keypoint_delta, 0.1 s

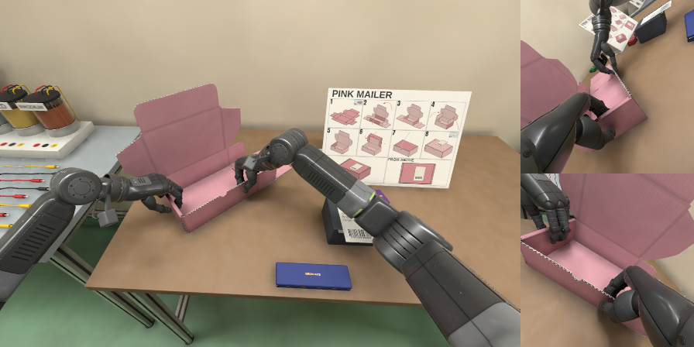R -49 493 455, -16 98 -12, -69 -2 73, 0, tips 16 38 123, 21 50 124, 6 49 124, -10 43 55, -22 42 50. L -246 492 381, 15 98 13, -75 20 -63, 12, tips 15 -36 124, 24 -63 125, 7 -64 125, -10 -40 66, -22 -39 60. Base. Head 0 42. Camera 544, 0 69 72, 100 0 0

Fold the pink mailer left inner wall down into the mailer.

R500503499501500499501500499t504534482i499485493m499485491r500500500l500500500 L497504500504499501498501495t500497500i500501500m500500500r500499500l500500500 B500500500
